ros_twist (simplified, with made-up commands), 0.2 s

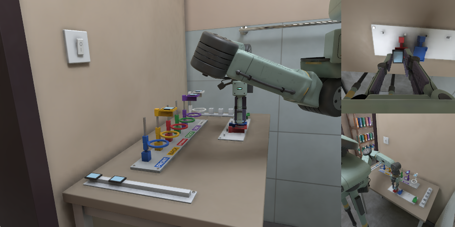R 488 -147 71, 0 1 -100, 12 -99 -1, 28. Base. Camera 313 834 324, 42 -88 -22, -90 -42 -5

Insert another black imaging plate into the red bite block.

twist: {linear: {x: -0.010, y: -0.036, z: -0.017}, angular: {x: 0.00, y: 0.00, z: 0.00}}
gripper: {position: 0.025}
cmd_vel: {linear: {x: 0.000, y: 0.000}, angular: {z: 0.00}}
